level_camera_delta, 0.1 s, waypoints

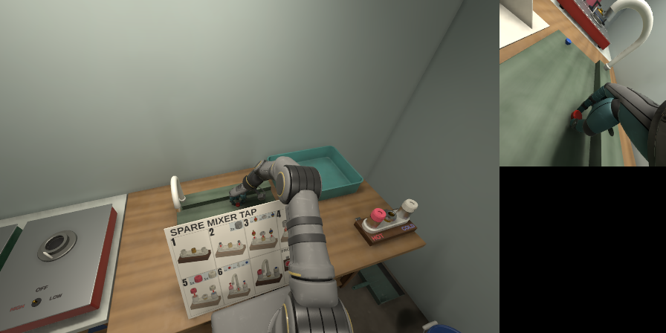R -51 733 553, 0 100 0, -100 0 0, 7, tips 13 25 104, 13 53 106, 5 37 56. Base. Camera 759, 0 68 73, 100 0 0

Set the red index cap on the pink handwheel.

R550442510500500499493t501511497i502490496m500501497 B500501500
